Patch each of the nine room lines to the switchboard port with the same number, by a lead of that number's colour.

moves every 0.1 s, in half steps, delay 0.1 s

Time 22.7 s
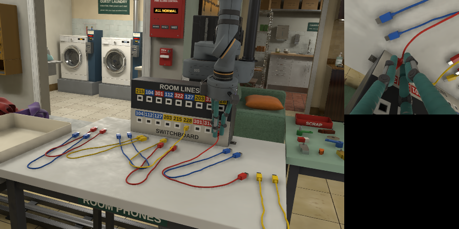C515 R542584503501598517454516413018e545455508

R507502522
R508502527
R509502531
R511502533
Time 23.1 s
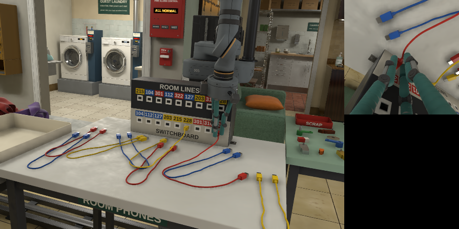C515 R542584503501599516454514413018e545454509

R511502531
R511502531
R511502533
R512502536
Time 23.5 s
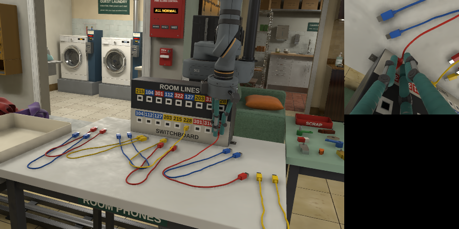C515 R542584504501599515454514412018e545453509

R514502538
R513502540
R515502542
R503496505498500502500
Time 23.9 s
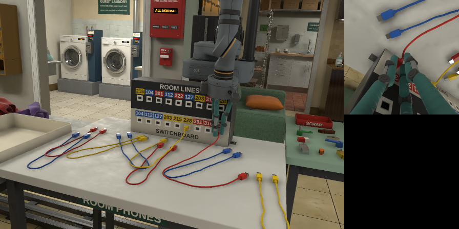C515 R542584504501599515454514412018e545453509

hold
hold
hold
hold
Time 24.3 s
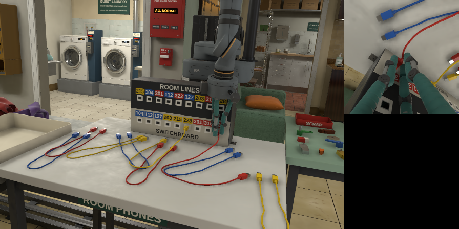C515 R542583504501599515454514412018e545453509

hold
R502498498
R499498494
hold
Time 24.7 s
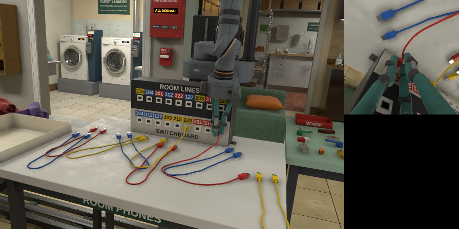C515 R542583504500599515454514412018e545454509

hold
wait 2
R500500500500500500500
hold
hold
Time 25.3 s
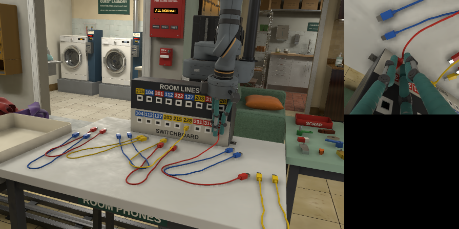C515 R542583504501599515454514412018e545454509

hold
R500500500500500500510
R500500500500500500508
hold
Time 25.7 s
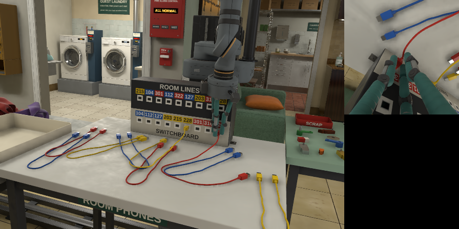C515 R542583504501599515454514412025e545454509

hold
hold
hold
R494480480
R483462465498500500504
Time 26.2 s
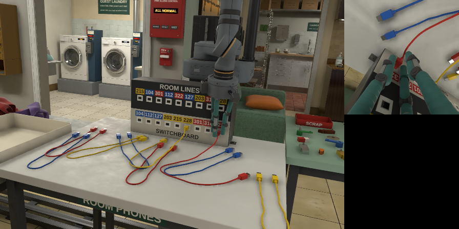C515 R542583504501599515454514412026e545454509

R452466477498506500500
R418480498500514500500
R401490512500524500500
R397496520500532500500
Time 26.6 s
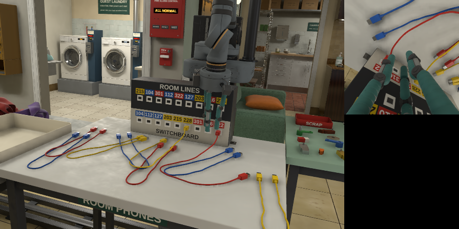C515 R529577500501599514448513416030e533449513

R398500524498534500500
R400500524498536500500
R400504524500536500500
R405512521500532500500
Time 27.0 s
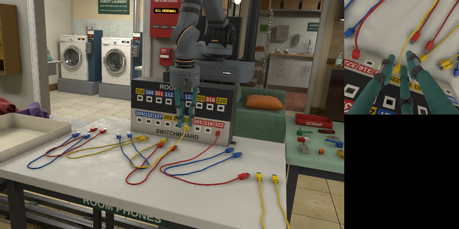C515 R509576505506599512430513430030e519450517

R424528518500524500500
R446538512500516502500
R472538506500508502500
R492532500
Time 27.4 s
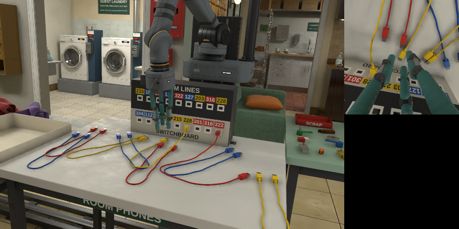C515 R492582509509599511417513445030e503455519

R498518500
R500506500
hold
hold
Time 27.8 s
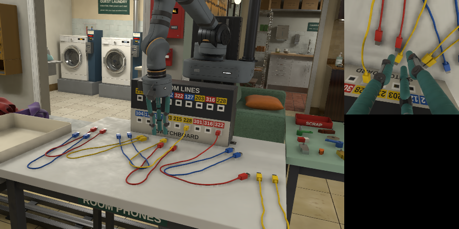C515 R491586509508599511417513446030e501458517

R503508505500498500503
R506516510500496500500
R506522512500496500500
R504522509500496500500
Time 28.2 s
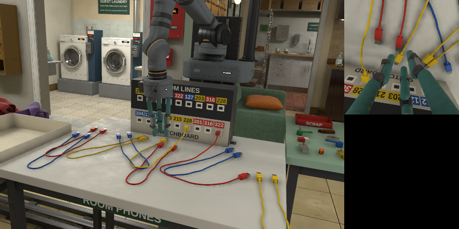C515 R492589511508599511418513444033e500460516

R503522507
R501520504500498500500
R502518502
R502516502
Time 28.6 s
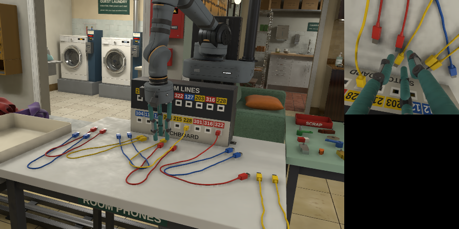C515 R492593512508599511419513443033e498463515

R500512500
R498508500
R497504497
R497502495
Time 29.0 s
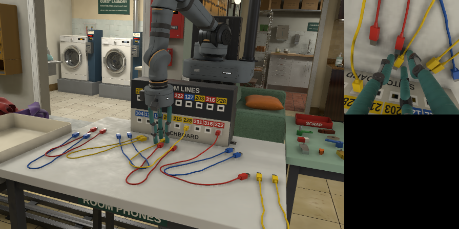C515 R492596512508599511419513443033e497466514

R497500493
R497500495
R497500497
hold
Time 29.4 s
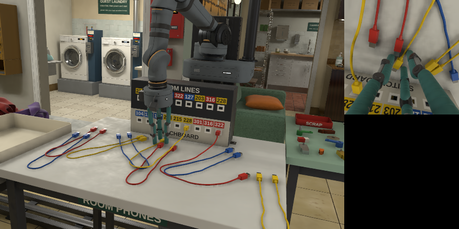C515 R492596511508599511419513443033e497466514

R500500500
hold
hold
R500500500502502500500
R500500500502502502477
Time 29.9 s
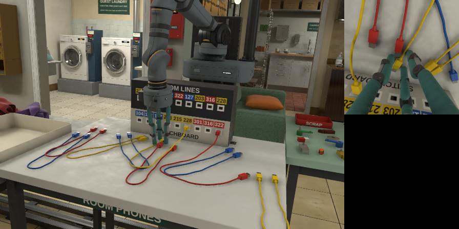C515 R492596511508599511419513443033e497466514

R500502498500498502500
R502500498500494500500
R500500500
hold
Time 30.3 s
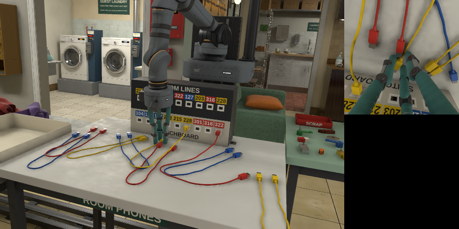C515 R492596511507599512420513442022e498466513

hold
hold
hold
hold
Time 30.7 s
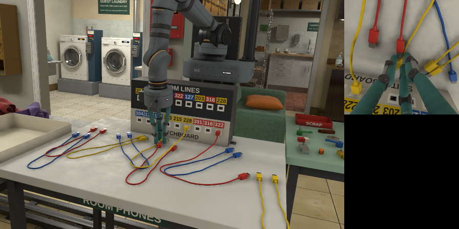C515 R492596511507599512420513441019e498466513

hold
R500478500
R502452500500496500500
R508428500500490500500
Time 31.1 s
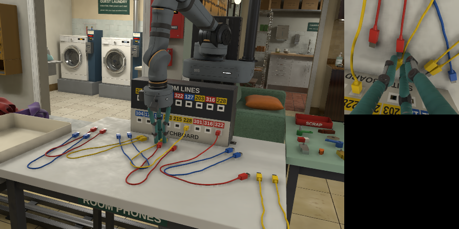C515 R492593511507599512420512441019e500461515

R517418496500484498500
R543424489502478498500
R568438483502472498500
R585454476502470498500
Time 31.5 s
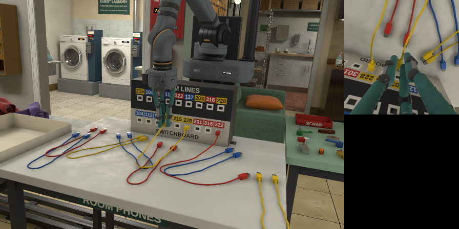C515 R496578510506599512427512432019e509451519

R592464474502470498500
R592466474502472498500
R590466475500476498500
R587468477500482498500
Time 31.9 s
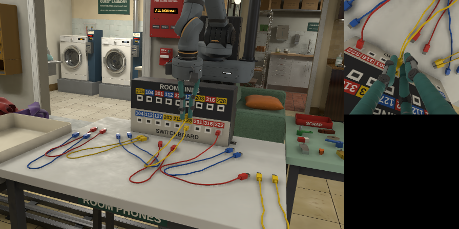C515 R515569504502599515444514418019e527445520

R585470478500488498500
R574476482
R562484487
R544494496
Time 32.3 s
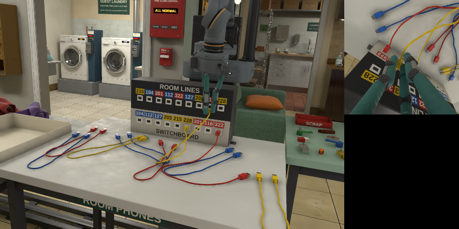C515 R535562499501599515452514413019e544441522

R528500502
R514502503
hold
hold
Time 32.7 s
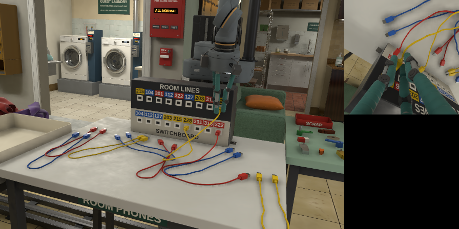C515 R540562499501599515452514413019e546441523

hold
hold
hold
R500500502
R501502506
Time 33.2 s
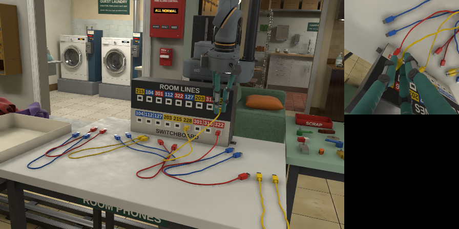C515 R540562499502599515452514413019e546441523

R502500511
R504500511
R504500509502498500500
R506500510
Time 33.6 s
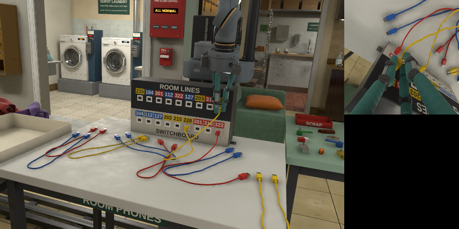C515 R541562501501599515453514413019e546440524

R506500512502498500500
R505500513500498500500
R507500516
R506500518502498498500
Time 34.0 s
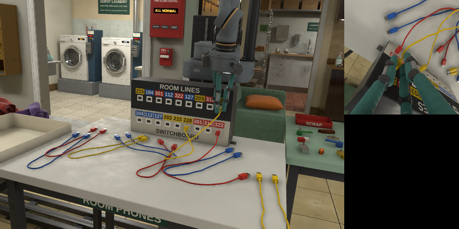C515 R541562502501599514454513412018e547440525

R508500518
R508500520
R509502525
R510502527
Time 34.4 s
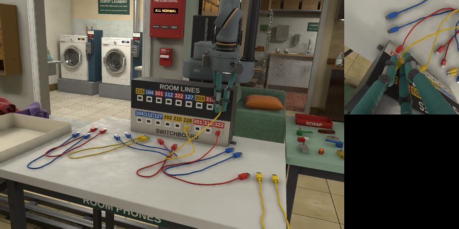C515 R542562503501599513455512412018e548439526

R510500527
R511500525
R510502529506502499500
R511502531
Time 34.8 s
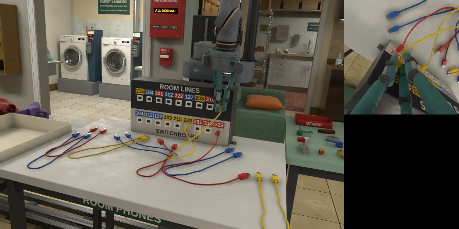C515 R542562504500599513455511411018e548439527

R513500534
R514500536
R516500538
R515500540
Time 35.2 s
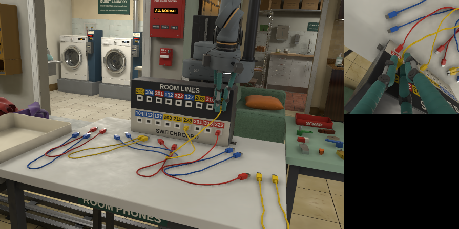C515 R542562504500599511455510411018e549438528

R517500543
R503496507500500500500
hold
hold
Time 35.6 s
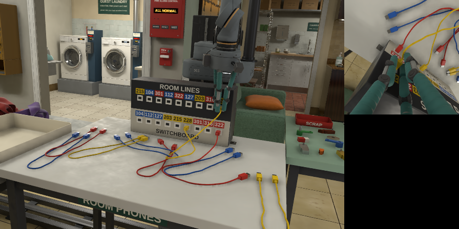C515 R542561504499600510455508411018e549438528

hold
hold
hold
R502498500
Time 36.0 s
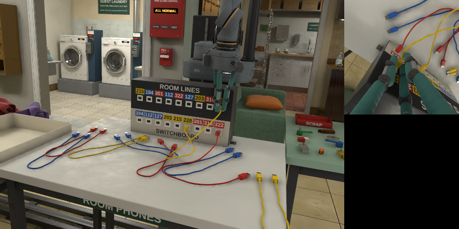C515 R542562504499599510455509411018e549438529

R499498496
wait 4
R500500500500500500500
hold
hold
hold
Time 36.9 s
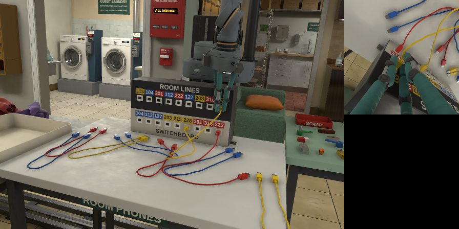C515 R542562504500599511455510411018e548439527

R500500500500500500510
R500500500500500500508
hold
hold
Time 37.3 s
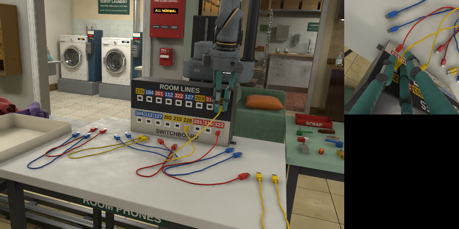C515 R542562504500599512455510411026e548439527

hold
hold
R493482484
R482464471498500500504
R453462471500502500500
